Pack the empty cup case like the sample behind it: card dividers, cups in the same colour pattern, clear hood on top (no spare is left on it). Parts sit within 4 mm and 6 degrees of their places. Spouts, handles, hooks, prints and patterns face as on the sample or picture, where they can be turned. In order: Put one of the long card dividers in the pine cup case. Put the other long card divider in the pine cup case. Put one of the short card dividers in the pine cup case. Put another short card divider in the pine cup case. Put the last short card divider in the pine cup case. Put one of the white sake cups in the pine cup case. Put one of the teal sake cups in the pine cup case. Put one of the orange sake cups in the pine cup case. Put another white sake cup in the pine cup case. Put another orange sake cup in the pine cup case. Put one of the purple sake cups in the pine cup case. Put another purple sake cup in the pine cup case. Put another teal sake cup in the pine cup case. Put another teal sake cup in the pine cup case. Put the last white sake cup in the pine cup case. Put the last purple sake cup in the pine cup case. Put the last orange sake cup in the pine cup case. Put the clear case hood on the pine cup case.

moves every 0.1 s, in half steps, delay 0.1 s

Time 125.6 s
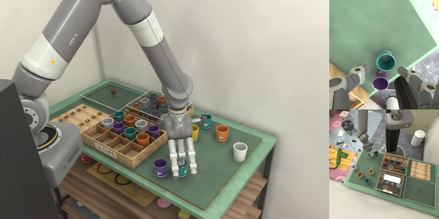C531 R506680465500600499513499401064t500455676i530625657m500543678r470625657e461525445

hold
hold
R500500500
R500502500
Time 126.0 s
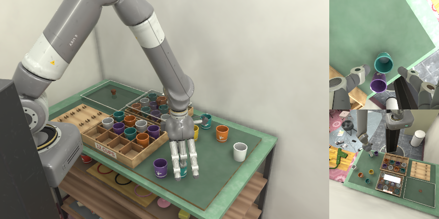C531 R506680465500600499514499401064t500455676i530625657m500543678r470625657e461525445

R500516500
R500530500
R500532502
R500526500
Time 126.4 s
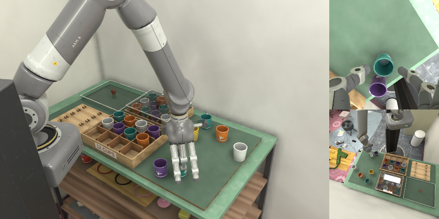C531 R506685464500600499514499401064t500455676i530625657m500543678r470625657e463527446

R500512500
hold
R500500500
hold
Rt500508500i500501499m500490500r500501499
hold
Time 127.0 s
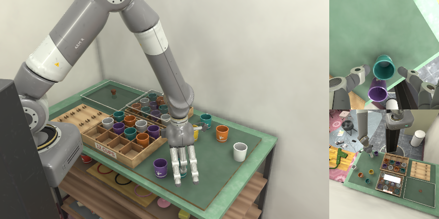C531 R506687465500600499514499401064t500455676i530625657m500542678r470625657e465530447

hold
Rr500501499
Rt500503500m500497499
Rt500504500m500495499
Rt500506499m500494498
Rt500507499m500493498
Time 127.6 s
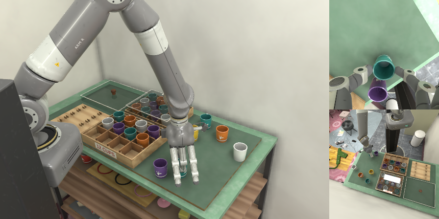C531 R506687465500600499514499401049t500462676i530626656m500534678r470626655e465530447

Rt500507499m500491498
Rm500490498
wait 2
R500486500
R500470500
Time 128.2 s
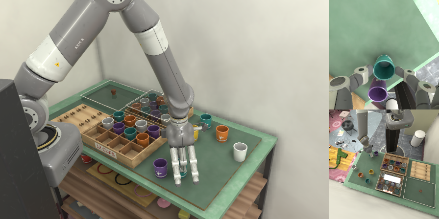C531 R506687465500600499514499401047t500463676i530626656m500534678r470626655e465530447

R498442500e467464479
R496422502e454454474
R481430511500496500500e451458484
R462454525500492502500e454468499
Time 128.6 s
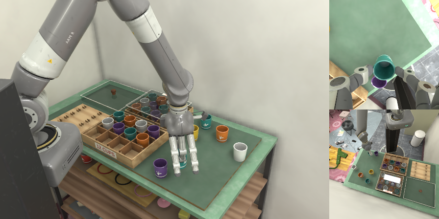C531 R505673465501600499514499401047t500463676i530626656m500534678r470626655e458522443

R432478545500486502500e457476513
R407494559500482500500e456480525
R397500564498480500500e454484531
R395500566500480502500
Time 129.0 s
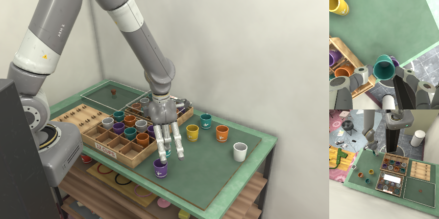C531 R489669476501600499525499403047t500463676i530626656m500534678r470626655e448516445

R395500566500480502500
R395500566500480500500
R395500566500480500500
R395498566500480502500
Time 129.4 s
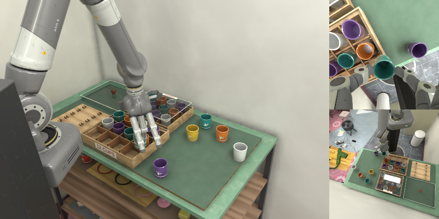C531 R465669491501600499540498408047t500463676i530626656m500534678r470626655e437513453

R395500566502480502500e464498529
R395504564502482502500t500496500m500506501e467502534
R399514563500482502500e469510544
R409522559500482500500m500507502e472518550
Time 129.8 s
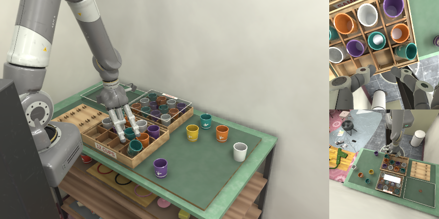C531 R439671507501600499555498416040t500466675i530626656m500529677r470626655e425514464

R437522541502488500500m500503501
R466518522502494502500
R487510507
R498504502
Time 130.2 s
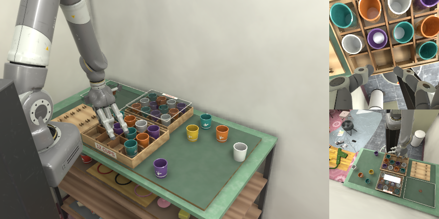C531 R429675513501600499560499420045t500464675i530626656m500532678r470626655e423517471

hold
hold
R511500491500496500500t500496500i500499501m500505500r500498501
R527500482500494500500t500491500m500511500
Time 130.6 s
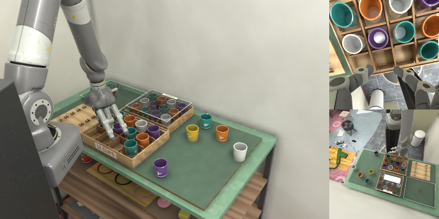C531 R430675513500600499561499420046t500463675i530626656m500533678r470626656e423517470

R559498460500490500500r500499501
R587500440500484500500
R597506433500480500500
R593512435500482500500
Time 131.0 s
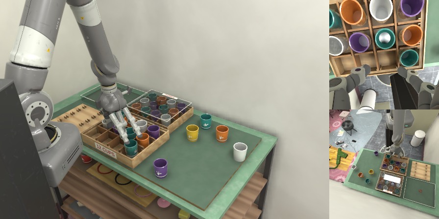C531 R444675503500600499568499426063t500456675i530625657m500542678r470625656e429516465

R566516455500488500500
R536516475500494498500
R515508491
hold
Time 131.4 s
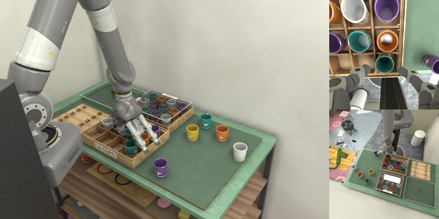C531 R457678494500600500574500432064t500455675i530625657m500543678r470625657e439517460

hold
R500516500e513510511
R500530500e520520522
R500532502e514522527
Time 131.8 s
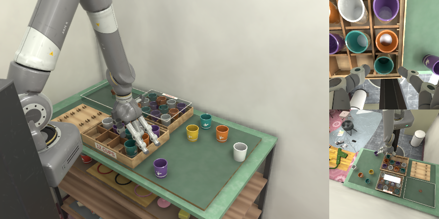C531 R457680494501600499574499432064t500455675i530625657m500543678r470625657e441518461

R500526500e508518523
R500514500e503510512
Re500504504
hold
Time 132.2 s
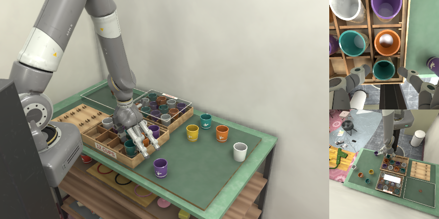C531 R457685494501600500573499432064t500455675i530625657m500543678r470625657e443522466

hold
Rt500508500i500501499m500491500r500502499
hold
Rm500491500
Rr500501499
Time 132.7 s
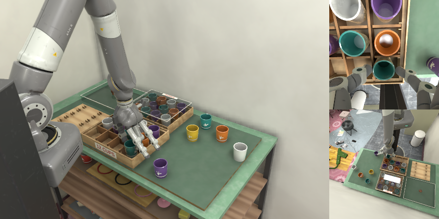C531 R457685494501600500573499432052t500461676i530626656m500536678r470626656e443522466

Rt500503501m500496500
Rt500504501m500494500
Rt500506500m500492499
Rt500507500m500491499
Rt500507499m500490497
Rt500507498m500489497
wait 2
R500488500
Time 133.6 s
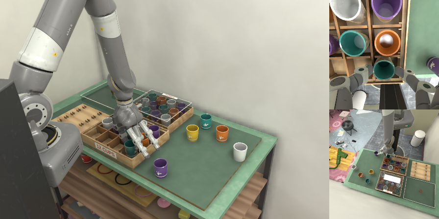C531 R457685494501600500573499432048t500463676i530626656m500534678r470626655e443522466

R498472500
R498448500500498500500
R494434504500496500500
R475452518500488502500
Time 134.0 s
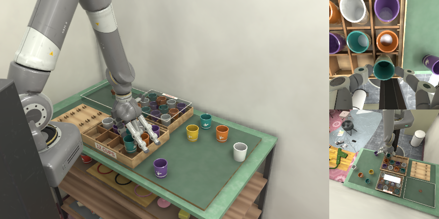C531 R456675495501600500575499433048t500463676i530626656m500534679r470627655e438515458

R453478533498478502500
R432494549498466500500
R417500558500458500500
R413502558500458502500
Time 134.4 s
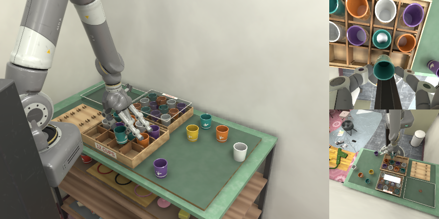C531 R442672505501600499588499453048t500463676i530626656m500534679r470627655e431515461

R422506552500462502500
R447510536500474500500e492510527
R470510520502486500500
R487504507
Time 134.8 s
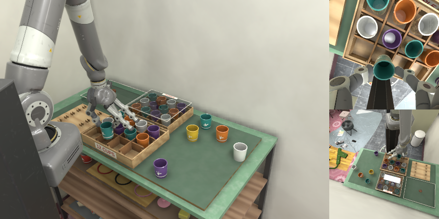C531 R430674513501600499596498472048t500463676i530626656m500534679r470627655e428516467

R498500502
hold
hold
R502518500
